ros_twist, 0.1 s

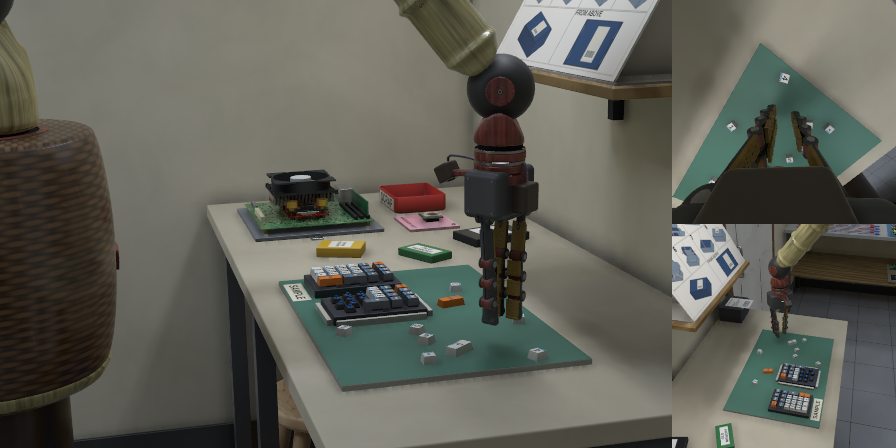R 661 -282 66, -1 1 -100, -81 -59 0, 24. Base. Camera 130 -1502 483, 25 94 -23, 96 -26 -3

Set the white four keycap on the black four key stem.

twist: {linear: {x: 0.067, y: -0.109, z: -0.057}, angular: {x: 0.00, y: -0.04, z: -0.71}}
gripper: {position: 0.024}
cmd_vel: {linear: {x: 0.000, y: 0.000}, angular: {z: 0.00}}
